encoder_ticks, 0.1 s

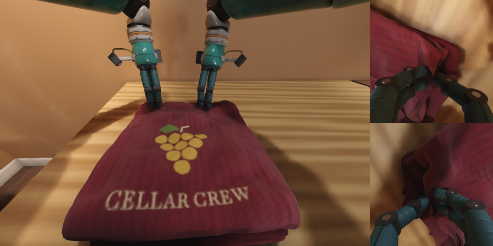R joints 83 22 -63 44 -91 95 58, 534 -64 70, -28 10 -96, -90 33 29, 7, tips 0 -11 146, 12 11 147, -12 14 147. L joints 84 31 -70 56 -83 92 61, 520 92 76, -27 -10 -96, 90 33 -29, 7, tips 0 11 146, 12 -12 147, -12 -13 147. Torso joints 482. Base. Head 0 38. Camera 194 0 250, 79 0 -62, 0 -100 0
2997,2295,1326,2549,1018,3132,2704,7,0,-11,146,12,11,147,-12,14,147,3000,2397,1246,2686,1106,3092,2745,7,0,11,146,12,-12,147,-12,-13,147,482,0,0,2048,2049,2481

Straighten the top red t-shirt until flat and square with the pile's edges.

2993,2303,1324,2573,1014,3129,2719,0,0,-5,146,12,5,147,-12,9,147,2999,2398,1246,2689,1106,3092,2748,0,0,5,146,12,-7,147,-12,-9,147,482,0,0,2048,2049,2481
